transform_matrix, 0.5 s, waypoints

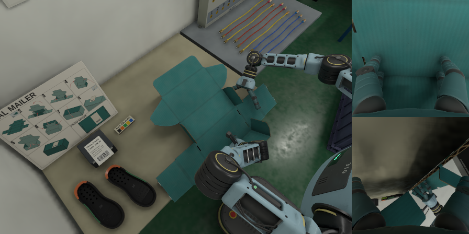R 508 -173 841, -29 66 -70, -96 -21 19, 112, tips 18 -94 113, 19 94 113, -19 93 114, -19 -95 113. L 409 46 808, 49 0 -87, -1 -100 0, 112, tips 19 66 131, 19 -66 131, -19 -67 130, -19 66 131. Base. Camera 325 432 1722, 35 -33 -88, -70 -72 -1
right matrix: 0.021 -0.958 -0.285 0.508 -0.721 -0.212 0.660 -0.173 -0.693 0.192 -0.695 0.841; gripper: 0.112; thumb: 0.018 -0.094 0.113; index: 0.019 0.094 0.113; middle: -0.019 0.093 0.114; ring: -0.019 -0.095 0.113
left matrix: 0.871 -0.006 0.491 0.409 -0.006 -1.000 -0.002 0.046 0.491 -0.001 -0.871 0.808; gripper: 0.112; thumb: 0.019 0.066 0.131; index: 0.019 -0.066 0.131; middle: -0.019 -0.067 0.130; ring: -0.019 0.066 0.131
base: 0.000 0.000 0.000

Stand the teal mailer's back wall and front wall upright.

right matrix: 0.072 -0.954 -0.290 0.527 -0.676 -0.260 0.689 -0.158 -0.733 0.146 -0.664 0.851; thumb: 0.019 -0.094 0.114; middle: -0.019 0.093 0.113
left matrix: 0.918 0.030 0.394 0.433 0.032 -0.999 0.002 0.044 0.394 0.010 -0.919 0.813; gripper: 0.111; index: 0.019 -0.064 0.132; middle: -0.019 -0.055 0.135; ring: -0.019 0.054 0.135
